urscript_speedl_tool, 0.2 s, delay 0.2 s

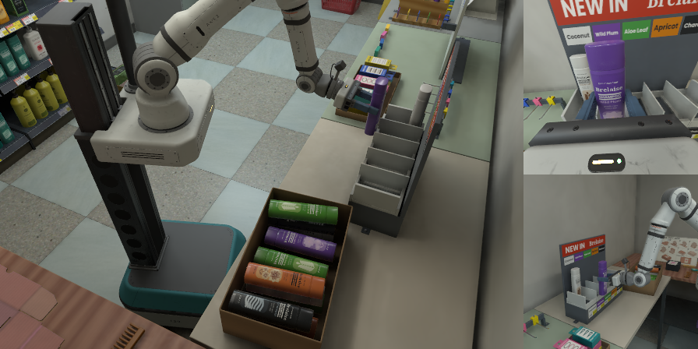R 344 711 1006, 89 17 -42, -43 0 -90, 48. Base. Camera 937, -1 71 71, 100 1 0

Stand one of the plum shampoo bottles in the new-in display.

speedl(in_tool([0.008, -0.003, 0.158, 0.00, 0.00, 0.00]), a=5)
rq_move(156)
set_base([0.000, 0.000, 0.00])
